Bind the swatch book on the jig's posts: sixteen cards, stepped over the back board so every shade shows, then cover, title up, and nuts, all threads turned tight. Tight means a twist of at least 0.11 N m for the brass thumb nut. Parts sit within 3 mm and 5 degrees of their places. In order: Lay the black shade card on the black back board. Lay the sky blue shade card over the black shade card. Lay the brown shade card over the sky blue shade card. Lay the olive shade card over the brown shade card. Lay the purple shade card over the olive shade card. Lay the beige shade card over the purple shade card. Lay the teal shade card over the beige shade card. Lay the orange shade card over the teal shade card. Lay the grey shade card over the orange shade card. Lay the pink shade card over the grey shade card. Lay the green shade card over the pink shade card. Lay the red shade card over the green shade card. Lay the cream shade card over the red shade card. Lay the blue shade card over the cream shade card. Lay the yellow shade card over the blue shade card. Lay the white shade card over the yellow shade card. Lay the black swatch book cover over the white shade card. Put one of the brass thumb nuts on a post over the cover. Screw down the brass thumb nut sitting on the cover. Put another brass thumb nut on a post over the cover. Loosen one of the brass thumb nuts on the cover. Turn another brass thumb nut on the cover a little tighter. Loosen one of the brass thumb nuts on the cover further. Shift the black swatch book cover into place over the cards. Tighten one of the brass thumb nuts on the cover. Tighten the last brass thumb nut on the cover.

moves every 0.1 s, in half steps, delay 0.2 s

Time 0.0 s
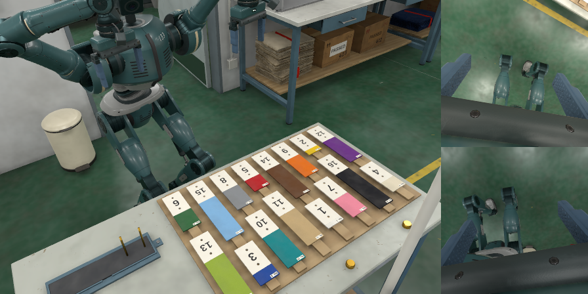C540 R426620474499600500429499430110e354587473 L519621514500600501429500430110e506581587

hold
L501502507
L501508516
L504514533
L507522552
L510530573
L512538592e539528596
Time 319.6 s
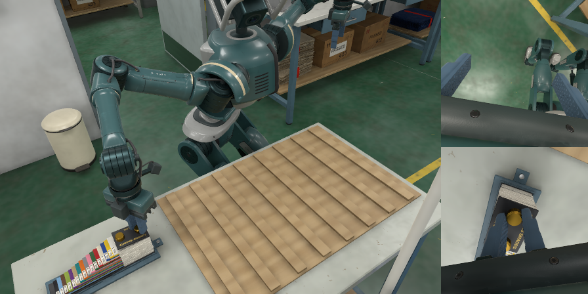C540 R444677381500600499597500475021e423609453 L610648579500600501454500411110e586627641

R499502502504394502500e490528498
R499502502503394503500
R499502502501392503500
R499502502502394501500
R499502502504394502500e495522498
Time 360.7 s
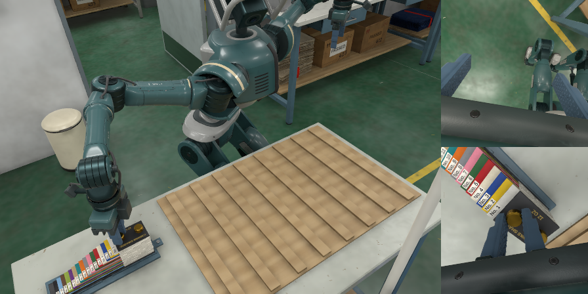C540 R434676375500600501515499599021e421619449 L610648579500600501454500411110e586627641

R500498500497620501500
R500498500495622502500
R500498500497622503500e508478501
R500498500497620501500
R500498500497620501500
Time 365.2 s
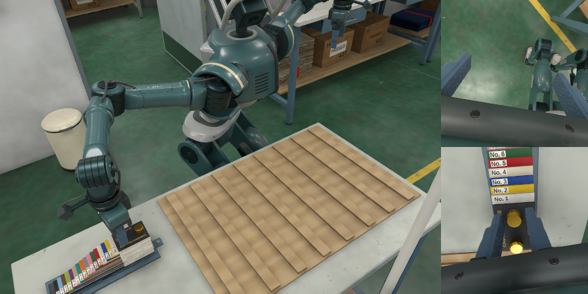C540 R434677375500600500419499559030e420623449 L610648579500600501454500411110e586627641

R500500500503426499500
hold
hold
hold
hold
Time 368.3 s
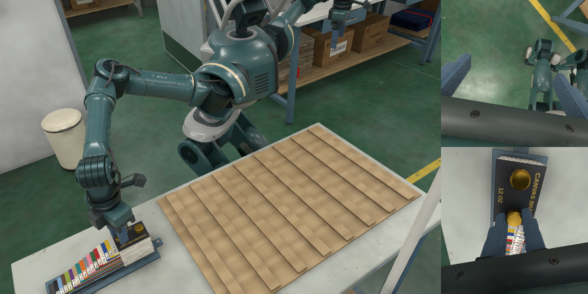C540 R434677375500600501564501423021e427606448 L610648579500600501454500411110e586627641

R500498500496620500500e519470496
R501498498496622500500
R501496498496622500500e523470493
R501496498497622501500
R501496498496614500510
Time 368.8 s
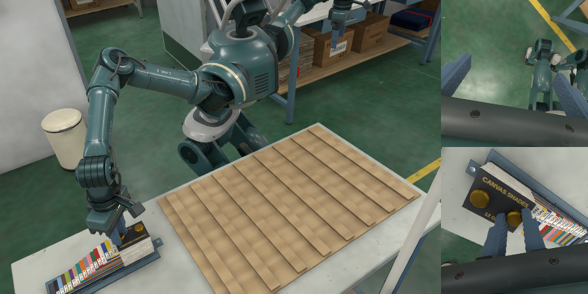C540 R434677375500600501459501409021e432598446 L610648579500600501454500411110e586627641

R500496500497572501508
R499500502499528502500
R500502500
R500500500500490500500
R500500500500448500500e481518509
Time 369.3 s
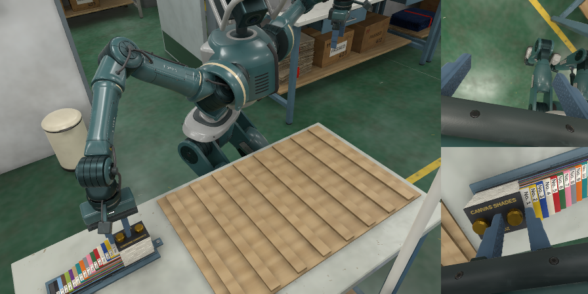C540 R434677375500600501411500454029e437593444 L610648579500600501454500411110e586627641

R500500500502404501500
R500502500503382499500
R500502500504380500500e470538509
R500502500504380502500
R500500500502378501500
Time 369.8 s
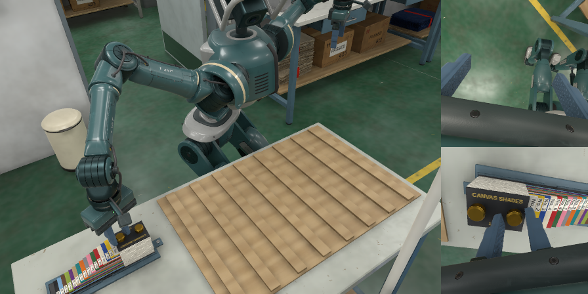C540 R434676375500600500451500413029e432597446 L610648579500600501454500411110e586627641

R500500500503378499500
R500500500503378499500e480534506
R500500500502378501500
R500500500502378501500
R500500500504378502500e487530499
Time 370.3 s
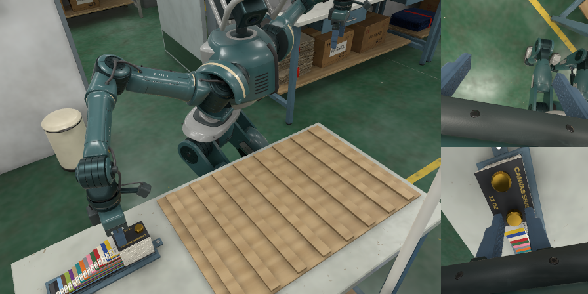C540 R434676375500600501556500417029e426606448 L610648579500600501454500411110e586627641

R500502500504378502500
R500502500503378499500
R499500502503378499500
R500500500503378499500e490526502
R500500500503378499500
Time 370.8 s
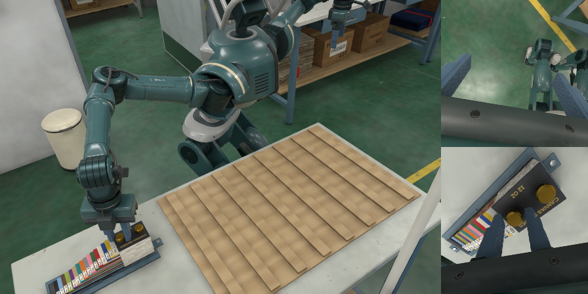C540 R434677375500600501597500526029e423614449 L610648579500600501454500411110e586627641

R500500500502378501500
R500500500502378501500e495518502
R500500500504378502500
R500500500504380500500e496520498
R500500500503378499500
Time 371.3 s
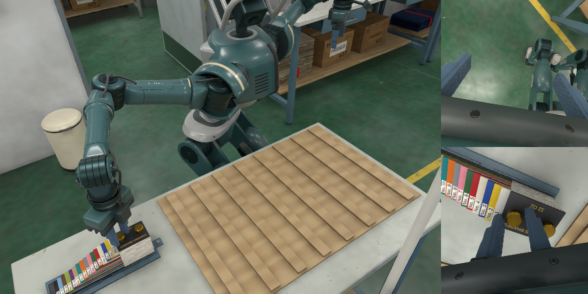C540 R434676375500600500518500598029e421620449 L610648579500600501454500411110e586627641

R500500500503378499500
R500500500502376501500e496516498
R500500500502378501500
R500502500502378501500
R500502500504386502500e499514497
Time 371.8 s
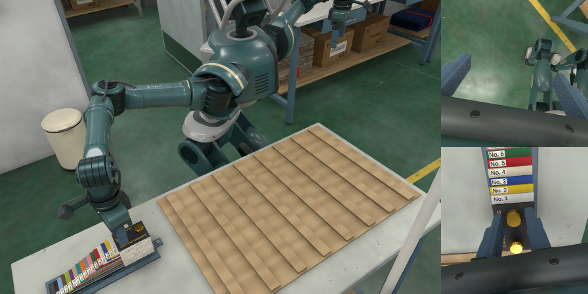C540 R434676375500600501426500568029e420623449 L610648579500600501454500411110e586627641

R500500500503426499500
hold
R500498500500496500500
R500500500
R500500500500500500471
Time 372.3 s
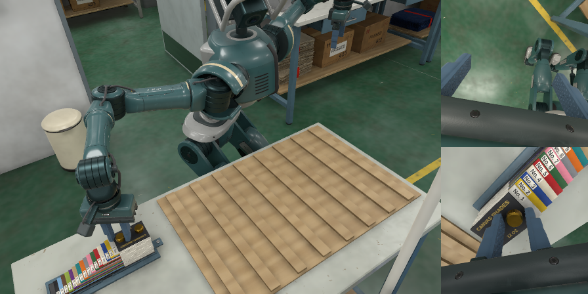C540 R434676375500600501400500497029e420626448 L610648579500600501454500411110e586627641

hold
hold
hold
R500500500500510500500
R500500500499550502500
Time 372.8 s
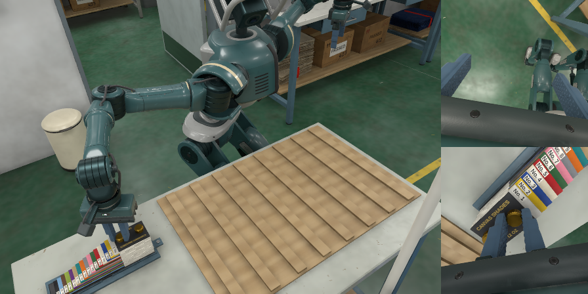C540 R434676375500600501400500497021e420626448 L610648579500600501454500411110e586627641

R500500500497594501500
R500500500497618501500e501490503
R500500500497622501500
R500500500497622501500
R500500500497622501500
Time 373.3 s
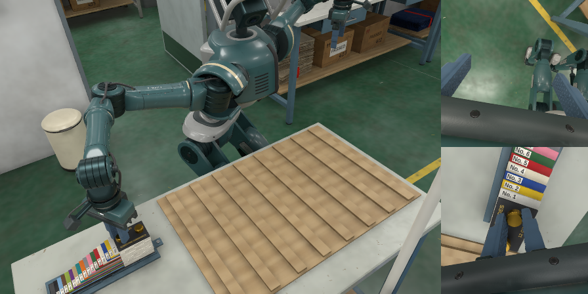C540 R434677375500600501414500552021e420624449 L610648579500600501454500411110e586627641

R500500500498622499500e503490499
R500500500496616498500
R500500500496590500500
R500500500497560501500
R500500500500544500500
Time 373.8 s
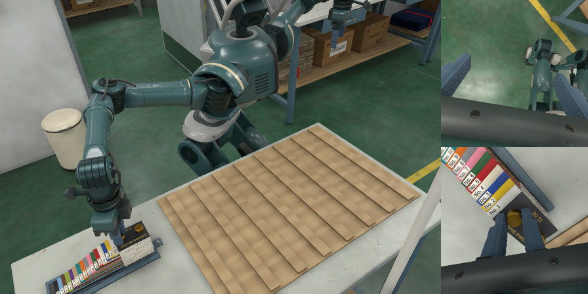C540 R434677375500600501517499599021e421619449 L610648579500600501454500411110e586627641

R500500500498540499500
R500500500497540501500
R500500500497546501500e500498500
R500500500497574501500
R500500500497602501500
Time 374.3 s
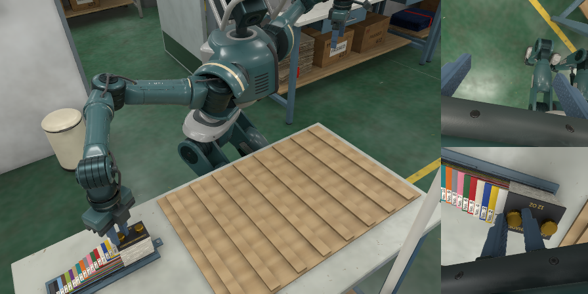C540 R434677375500600501555499584021e422618449 L610648579500600501454500411110e586627641

R500498500497618501500
R500498500496622500500e506480501
R500498500496624500500
R500498500497620501500
R500498500497622501500e512474497
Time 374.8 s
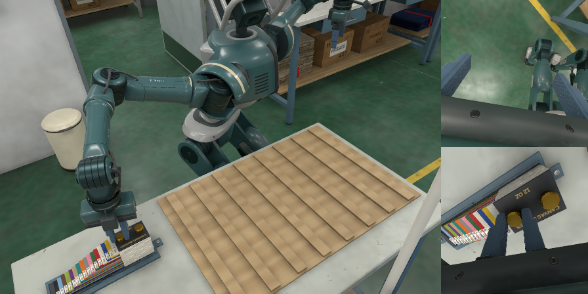C540 R434677375501600501600499502021e423613449 L610648579500600501454500411110e586627641

R500498500497624501500
R500498500497622501500
R500498500497622501500e515470496
R500498500497622501500
R500498500497624501500
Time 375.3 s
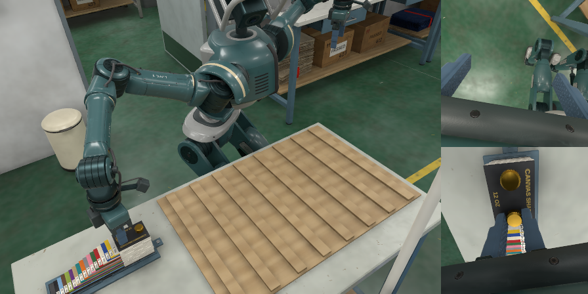C540 R434677375500600501555500417021e426606448 L610648579500600501454500411110e586627641

R500498500497624501500e522470494
R500498500496622500500
R500498500496620500500
R501498498496614500510
R499498497497572501509e516482494
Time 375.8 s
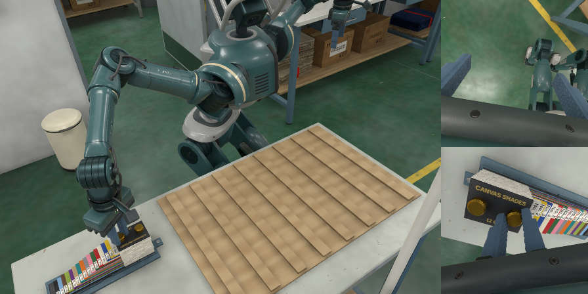C540 R434677375500600501439501421021e433597446 L610648579500600501454500411110e586627641

hold
R500500500500504500500
R502500501500492500500
R502500501502450501500
R499500502502404501500
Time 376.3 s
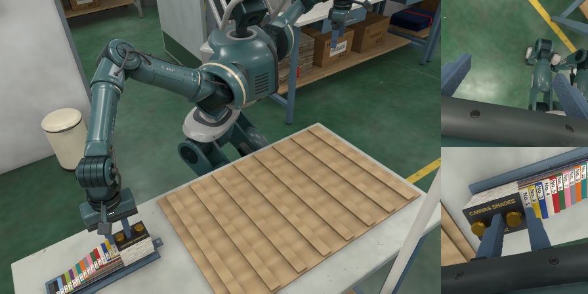C540 R434677375500600501411500454030e435594445 L610648579500600501454500411110e586627641

R500502500503382499500e468536512
R500500500503378499500
R500500500502378501500
R499500502504378502500e480532506
R500500500504380502500
